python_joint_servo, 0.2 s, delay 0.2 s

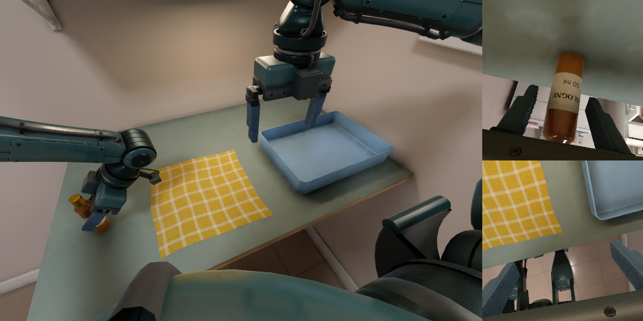R joints 123 55 -98 119 -64 98 -116, 358 -212 248, 0 0 -100, 0 -100 0, 110. L joints 105 13 -129 94 92 -99 -15, 448 204 59, 0 71 -71, -100 -1 -1, 58. Torso joints 349. Base. Camera 105 -30 459, 66 -26 -70, -36 -93 0
right.servo_j([2.145, 0.960, -1.708, 2.076, -1.121, 1.705, -2.017])
right.gripper.move(0.110)
left.servo_j([1.838, 0.233, -2.244, 1.640, 1.604, -1.720, -0.266])
left.gripper.move(0.058)
torso.move(0.349)
base.move(0.000, 0.000, 0.000)

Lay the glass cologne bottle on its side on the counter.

left.servo_j([1.838, 0.235, -2.245, 1.641, 1.602, -1.718, -0.266])
left.gripper.move(0.018)
